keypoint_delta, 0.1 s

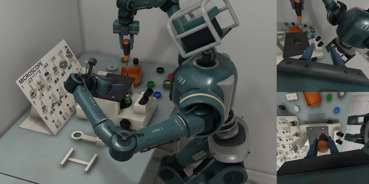R -64 832 1586, 0 100 2, 99 1 -16, 33. L -107 860 1317, 65 43 63, 70 0 -71, 55. Base. Camera 1161, -1 56 83, 100 1 0

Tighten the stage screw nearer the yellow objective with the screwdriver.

R499502501536500497472500500 L500500500500500500500500500 B500500500
